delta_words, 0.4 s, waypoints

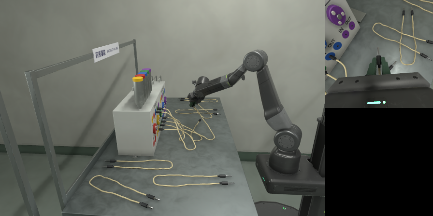R 187 554 1496, -23 82 53, 92 0 40, 13. Base. Camera 686, -2 36 93, 100 5 0

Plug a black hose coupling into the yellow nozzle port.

R left 26 up 40 near 53 ccw 30 close 13 B500500500
